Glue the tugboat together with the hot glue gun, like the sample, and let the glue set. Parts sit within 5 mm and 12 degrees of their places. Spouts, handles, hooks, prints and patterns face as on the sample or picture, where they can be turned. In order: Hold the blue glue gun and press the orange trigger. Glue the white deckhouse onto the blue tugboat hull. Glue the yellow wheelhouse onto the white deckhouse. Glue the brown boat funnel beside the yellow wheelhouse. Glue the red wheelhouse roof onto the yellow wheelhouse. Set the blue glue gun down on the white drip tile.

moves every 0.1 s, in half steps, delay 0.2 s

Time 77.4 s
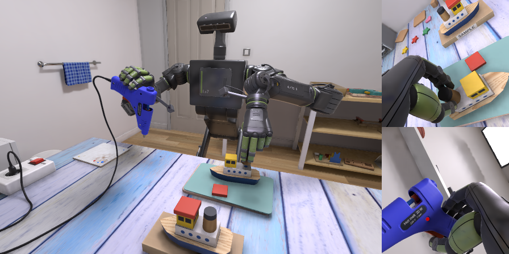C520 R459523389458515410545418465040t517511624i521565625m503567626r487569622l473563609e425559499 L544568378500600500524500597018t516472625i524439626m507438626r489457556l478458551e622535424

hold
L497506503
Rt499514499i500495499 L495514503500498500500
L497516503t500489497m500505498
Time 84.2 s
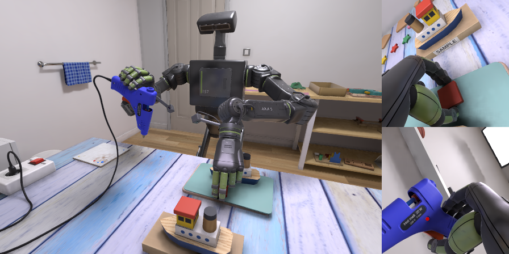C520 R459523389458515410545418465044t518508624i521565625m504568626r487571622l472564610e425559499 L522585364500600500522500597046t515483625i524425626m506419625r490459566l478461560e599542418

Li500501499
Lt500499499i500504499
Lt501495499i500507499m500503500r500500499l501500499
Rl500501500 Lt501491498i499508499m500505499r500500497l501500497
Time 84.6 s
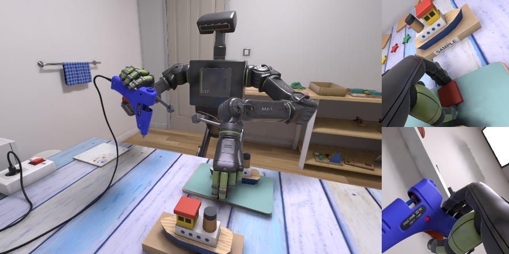C520 R459523389458515410545418465044t518508624i521565625m504568626r487571622l473564609e425559499 L523585364500600500522500597043t515480625i524426626m506419625r490459566l478461560e599542418

L502496501t501489498
L502486501m500503499r500500497l501500497e500488497
L502470501i499508499r500500497l501500498
L502446501t502491499l500500498
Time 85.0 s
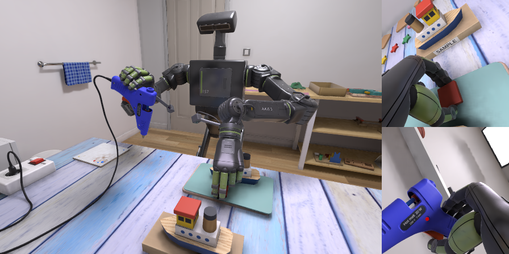C520 R459523389458515410545418465044t518508624i521565625m504568626r487571622l473565609e425559499 L523585364501600500522500597039t514479624i524427626m506423624r490460563l479461557e599542418

R504498501 L500428503i499509498r499500497l500500498
R514498499501498498500 L500414503
R525498495504496498500 L505412504500502500500r500499497l500499498
R550498486507492498500e511488468 L523418506500510500500
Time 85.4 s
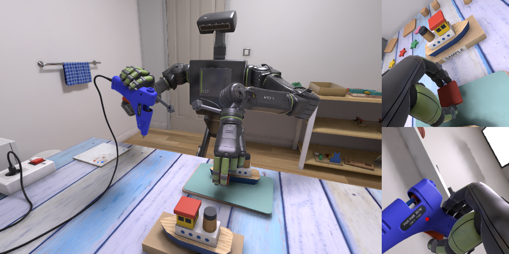C520 R460523388458515410545418465044t518508624i521565625m504568626r487571622l473565609e425559499 L523573364500600500522500598039t514479624i524427626m506424624r490460560l479461554e599537417

R572498478509490495500e521484452 L546432509500520500500e549468504
R588498471512488494500 L566454510500528500500i499508499r500499498l500499499
R598498469514486496500t500514500l500501500 L578474512499534502500
R598502469515486494500 L580490516500536500500
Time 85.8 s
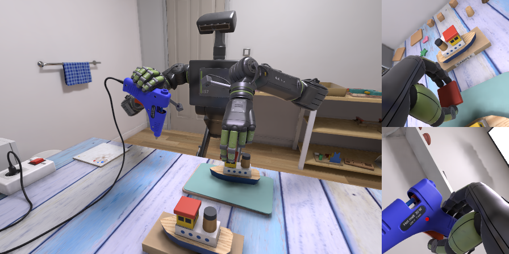C520 R472523384464522409545419463044t517508624i521565625m504568626r487571622l473565609e428557492 L529557365501600500532500595039t514479624i524427626m506424624r490459557l479460552e604530417

R595500469513486493500e545480441 L578490515500536500500t503490498r499499499l500499499
R594500470513484493500 L575490515500536500500
R592500469513486493500 L575490515500536500500
R594502470515486494500 L578490515500538500500
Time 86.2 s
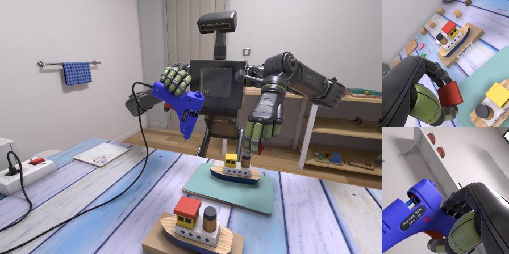C520 R493524376475533409546421459044t518508625i521566625m504568626r487571622l473566609e437554479 L547554368500600500556500583038t515479624i524427626m506424624r490458556l478458551e622529423

R594502470514486496500 L577490513500536500500
R588506471512486494500e554478459 L575488515500536500500
R576514477511488493500e549484468 L568490514500534500500
R548528485507492495500 L552492512501526498500
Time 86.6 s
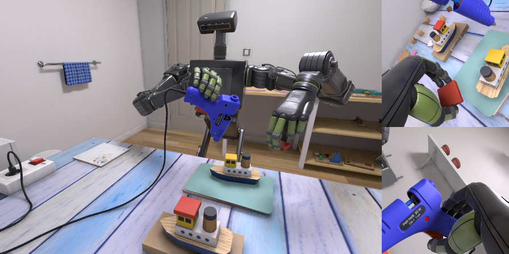C520 R515526369486543411547424456044t518508625i521566625m504568626r487571622l473566609e450549467 L564553370500600500577501564038t515479624i524427626m506424624r490457556l478458551e636529431

R523538493504494498500 L535492508500516497500
R506538499 L513496506498508499500t501491498m500501500r500499500
R500526503 L502498504500502500500
R500514503
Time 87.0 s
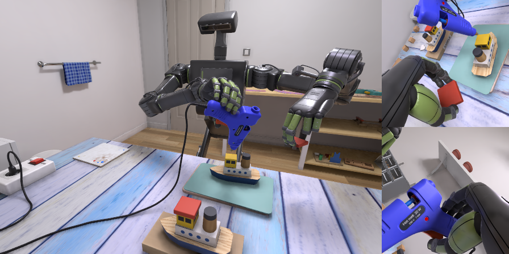C520 R524534366492548413548425454044t518508625i521566625m504568626r487571622l473566609e457549463 L574552372500600500586500550038t515479624i524427626m506424624r490457556l478458551e642529435

hold
hold
L499496502
hold
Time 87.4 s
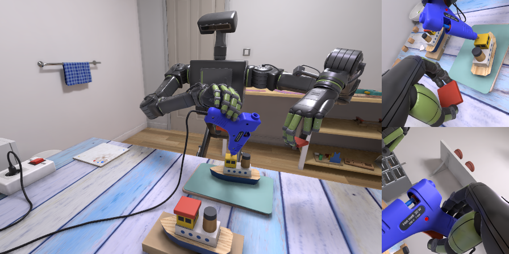C520 R525537366492548413548425455044t518508625i521566625m504568626r487571622l473566609e458552464 L574552372500600500587500550038t515479624i524427626m506424624r490457556l478458551e642529436

R497496503
R495496503
R495494503t501514499i500495498
hold
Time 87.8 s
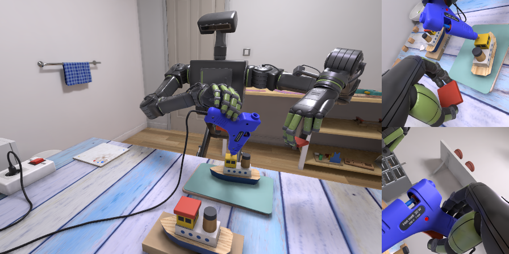C520 R525537366492548413548425455044t518508625i521566625m504568626r487571622l473566609e458552464 L574552372500600500586500550038t515479624i524427626m506424624r490457556l478458551e642529436

R497496503
hold
hold
R499496504t499517498i499492498m500495498
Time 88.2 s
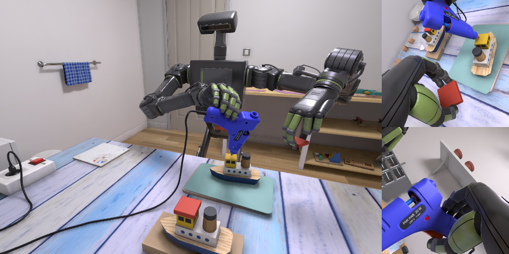C520 R524536366492548413548425455044t519508625i521566625m504568626r487571622l473566609e458552464 L574552372500600500586500550038t515479624i524427626m506424624r490457556l478458551e642529436

R498496506t500530495i499486496m500492497r500497500
R498496506t502543489i499480493m500488496r500495499l500499500
R499496504r500495499
Rt501543488i499477492m500486496r500495499
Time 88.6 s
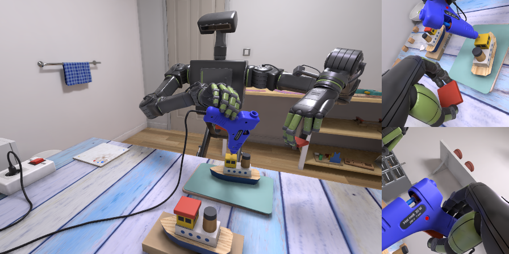C520 R524536366492548413548425455041t519510625i521565625m504567625r487570622l473566609e458552465 L574552372500600500586500550038t515479624i524427626m506424624r490457556l478458551e642529436

Rt500541488i499477491r500495499l500499500
Rt499532492i499481493m501489496r500496500
Rt498528494i500484494m501491497 L497496503
hold
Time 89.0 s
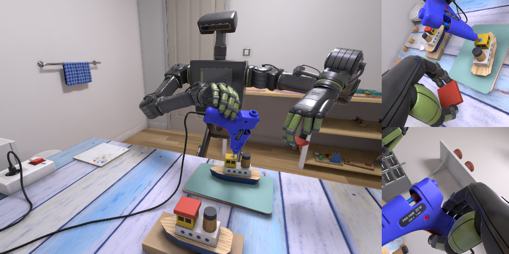C520 R524536366492548413548425455035t520514624i520563625m503565625r487567621l473564609e458552465 L574552372500600500586500550038t515479624i524427626m506424624r490457556l478458551e642529436

Rr501497500
hold
hold
Rt498529494i499485495r500495499
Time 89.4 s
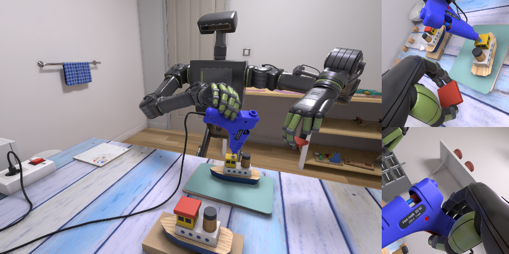C520 R524536366492548413548425455035t519514624i521563625m504565626r487567622l473564609e458552465 L574552372500600500586500550038t515479624i524427626m506424624r490457556l478458551e642529436

R500498503
hold
hold
hold
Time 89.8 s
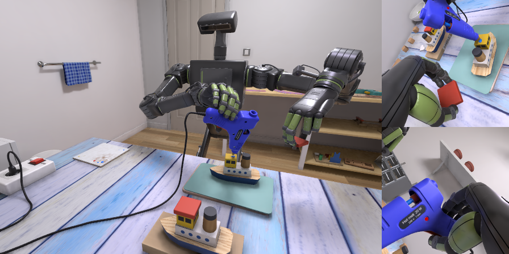C520 R524536366492548413548425455035t519513624i520562625m504564625r487566622l473564609e458552465 L574552372500600500586500550038t515479624i524427626m506424624r490457556l478458551e642529436

R499486504t497524496i500489497m500494498r500497499
R496472505t496519497i500491498m500495499 L497498503
R485452509497502500500t496516498i500493498m500496499 L489498504500494500500
R467444515494506501500t497515498i500494498m500496499r501498500 L477500507500486500500
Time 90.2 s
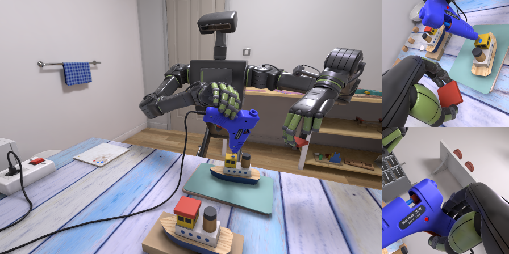C520 R524535366492548413548425455036t518512625i521563625m504564626r487566622l473564609e458552464 L574552372500600500586500550038t515479624i524427626m506424624r490457556l478458551e642529436

R439458525490510502500t497514499m500497499e459488516 L461500512499476502500e497496495
R418480534489512504500t498513499i500495499l500501500e444504531 L449502515499468502500e491496492
R407492535488512506500r500497499 L443502516499464502500
R407494535486512504500 L442504515500462500500
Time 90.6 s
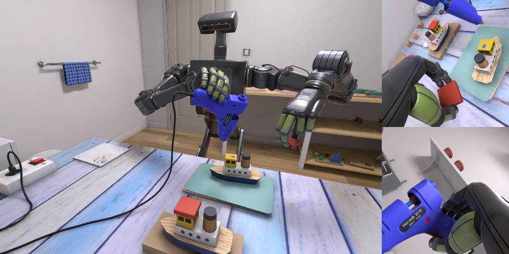C520 R515526370487543411547423456038t516511625i521563625m503565626r487567623l473564609e452548465 L568552373499600500579501561038t515479624i524427626m506424624r490457556l478458551e641529435

R408494536486514504500t499513499i500496499m500497499 L445504514500462500500
R408494536487514507500t499512499i500497499e448516551 L443504516499462502500
R410492535487514507500t499513499i500496499e450510552 L443502516499464502500
R410494535486514504500t499511499i500497499m501498499l500501500e455514556 L442502515500464500500
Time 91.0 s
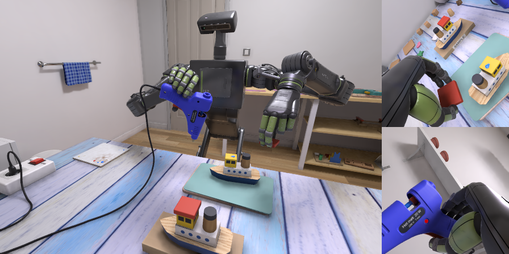C520 R497525376478535409546421459039t516510625i521563625m503565626r487567622l473565609e440553476 L557554376499600499562501579038t515479624i524427626m506424624r490457556l478458551e636529431

R407494535486514504500 L442504515500462500500
R410494535488514506500t500511499r500498499 L442510515499464502500
R417494533488512506500 L441522516499468502500t501492499i499509498m500502499
R428494529489510504500 L446534515500474500500
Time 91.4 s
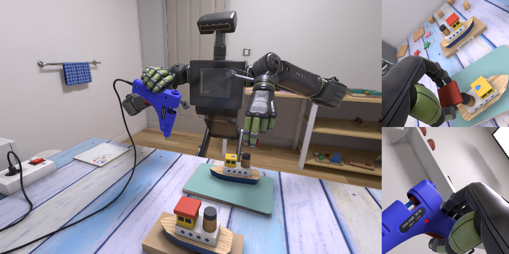C520 R474523384466523409545419463040t516509625i521563625m504565626r487567622l473566609e430556488 L543555379499600498534502594038t515479624i524427626m506424624r490457556l478458551e625530424

R448496520492508504500 L463536514500484500500
R469496513495506503500e489500520 L481528508
L495514503
R500496503
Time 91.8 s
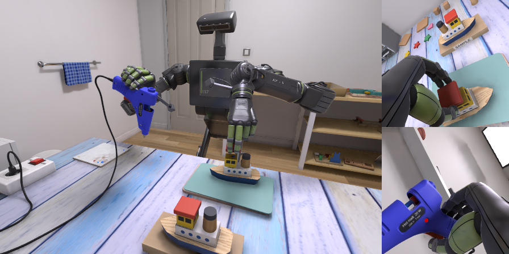C520 R459523390459516410546418465040t517509624i521563625m504565626r487568622l473566609e424559499 L533562382499600497519503598038t514480624i524428626m506425624r490457556l478458551e613533419

hold
Lt502490499
hold
hold
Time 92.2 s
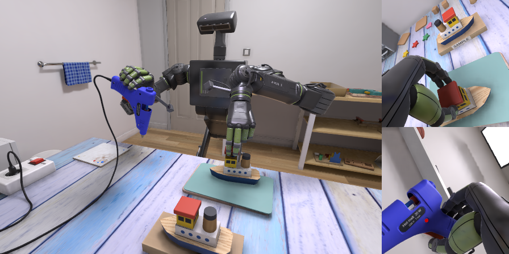C520 R459522390458515410546418465040t517509624i521563625m504565626r487568622l473566609e423558500 L533563382499600497519503598038t514480624i524428626m506425624r490457556l478458551e612534419

L503498503
hold
hold
Rt501513499r500499500 L502498501
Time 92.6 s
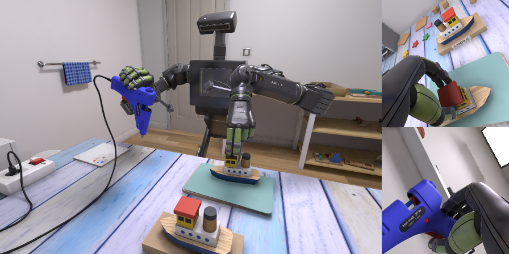C520 R459522390458515410546418465040t517509624i521563625m504565626r487568622l473566609e424558500 L533563382499600497519503598038t514480625i524428626m506425624r490457556l478458551e612534419

hold
hold
hold
R502498501 L499502502500500503500
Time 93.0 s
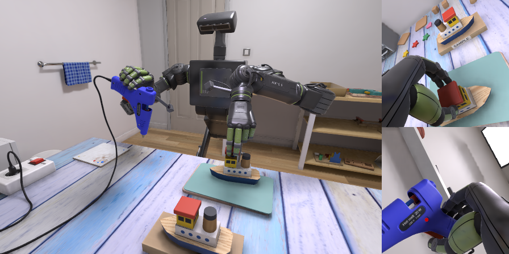C520 R459522390458515410546418465040t518509624i521564625m504566626r487568622l473566609e424558500 L533563382499600497519503598038t514480625i524428626m506425624r490457556l478458551e613534420

L499506502502502504500
L500510500501502506500
L500512500501502506500
L500510503
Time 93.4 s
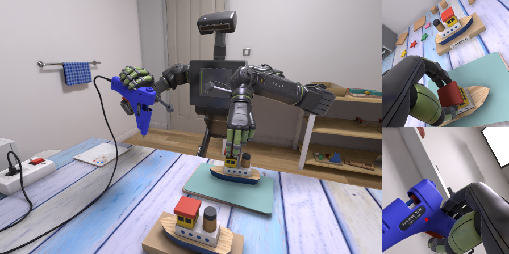C520 R459523390458515410546418465040t518510624i521564625m504566626r487568622l473566609e424558500 L533565382497600498520502598038t514480625i524428626m506425624r490457556l478458551e613535420

L500508503e502500501
Rt499512500m500496499r500498499 Le500496500
hold
hold
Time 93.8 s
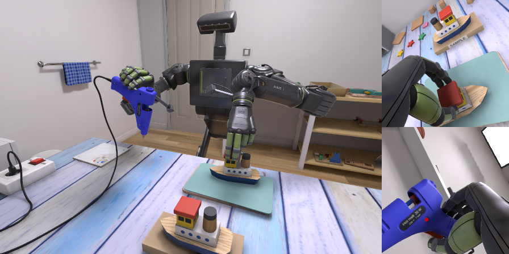C520 R459522390458515410546418465040t518509624i521564625m504566626r487568622l473566609e424558500 L533567382495600498520502598038t514479625i524428626m506425624r490457556l478458551e614536421

hold
Rt499513499m500497499r500499500
hold
hold
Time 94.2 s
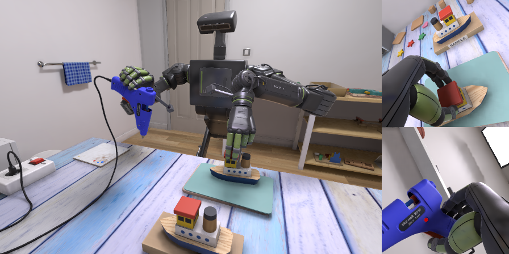C520 R459523390458515410546418465040t518509625i521564625m504565626r487568622l473566609e424558500 L533567382495600499520502598038t514479625i524428626m506425624r490457556l478458551e614536421

Rt499516498i500494498m500496498 Lt501495499i499504499m500501500
Rt499518498i500493498m500495498r501498500 Lt501500500i500501500m500501500
Lt500502500i500498500m500498500
Lt500504500i500496500m500495500
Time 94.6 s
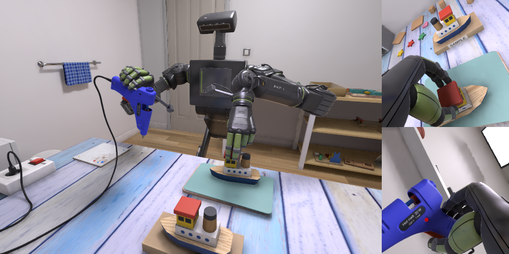C520 R459523390458515410546418465040t518510625i521564625m504566626r487568622l473566609e424558500 L533567382495600499520502598038t514480625i524427626m506425624r490457556l478458551e614536421

Rr500497499 Lt500510500i500489500m500489501r500501502l500501501
Lm500493501r500504504l500500503
Lt500506500i500494500m500498501r500501505l500501503
Lt500501500i500499500r500501503l501502506
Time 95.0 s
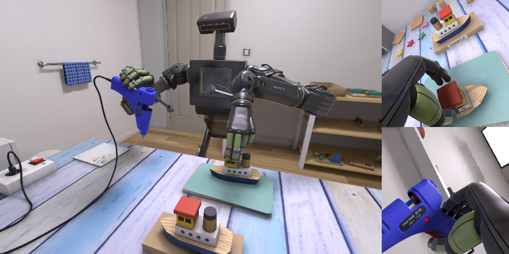C520 R459523390458515410546418465040t518510625i521563625m504566626r487568622l473566609e424558500 L533567382495600499520502598054t514487625i524419626m506417624r490458557l478459552e614536421

R496500505503500497500 L502490501m500501501r500500502
R489506507508502494500 L502478501r500500502l500500503
R476514511515504491500 L507458501500502500500t501500500r500500502l500500502
R462526515523504485500 L518440500500510500500r500500502
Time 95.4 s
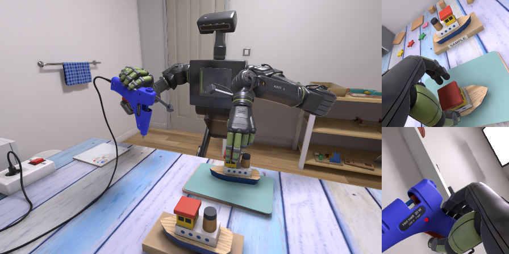C520 R458523390458516410545418465040t518510625i521563625m504566626r487568622l473566609e423558500 L533567382495600499520502598058t514490625i524416626m506417625r490459561l478461557e614536421

R455532520528504481500 L537444496500520497500r500500502
R455532520531506481500 L555468493500530497500r500500502
R455530517531506481500 L564490491498536499500r500500502l501500501
R456532516531506481500 L568496489498538499500
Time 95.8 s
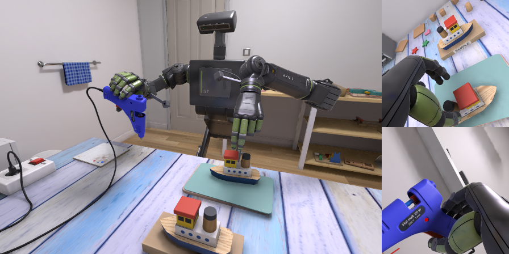C520 R450530394459537417534421448040t518510625i521563625m504565626r487568622l473566609e419553505 L538556381496600499531502595058t515490625i524416626m506417626r490459564l478461559e618531421

R455532517531506481500 L567496490500538497500
R455532517531506481500 L566496492500538497500
R455530517531506481500 L564496491498538499500
R456530516529506480500t499516498m500496499r500499500 L566496489498538499500
